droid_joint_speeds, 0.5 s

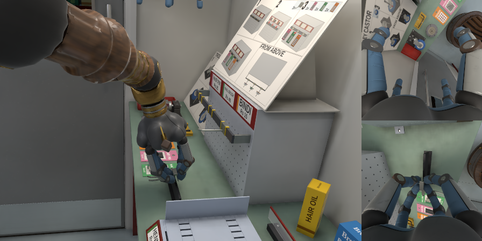R joints 21 79 -111 99 56 -67 -56, 678 40 63, 31 6 -95, -80 56 -22, 15, tips 0 -17 178, 18 1 178, 2 18 178, -16 -2 178. L joints 76 103 -79 95 -76 99 -68, 624 537 477, 0 0 -100, 0 -100 0, 195, tips 0 110 179, 110 0 179, 0 -110 179, -110 0 179. Torso joints 422. Base. Camera 670 -653 492, 2 93 -37, 100 1 6

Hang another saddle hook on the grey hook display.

[-0.16, 0.22, 0.25, 0.02, 0.33, -0.22, 0.01, 1.00, 0.000, 0.000, 0.000, 0.000, -0.002, 0.000, -0.002, -0.001, -0.001, 0.000, 0.003, 0.001, 0.00, 0.01, 0.01, -0.01, 0.01, 0.01, 0.00, 0.00, 0.000, 0.000, 0.000, 0.000, 0.000, 0.000, 0.000, 0.000, 0.000, 0.000, 0.000, 0.000, -0.006, 0.000, 0.000, 0.000]
